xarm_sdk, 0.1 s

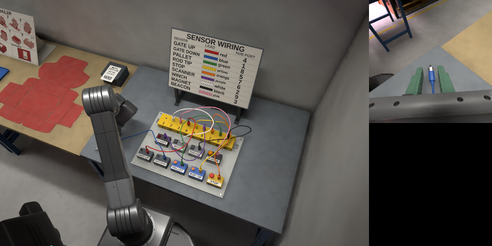R 381 347 875, -62 53 -58, 65 76 0, 27. Base. Camera -119 -367 2116, 49 24 -84, 34 -94 -6
arm.set_servo_cartesian([381.3, 346.6, 874.6, 179.9, -54.9, 139.6])
arm.set_gripper_position(208)
base.move(0.0, 0.0, 0.0)

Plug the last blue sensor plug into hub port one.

arm.set_servo_cartesian([380.1, 347.7, 867.8, 180.0, -54.9, 139.6])
arm.set_gripper_position(231)
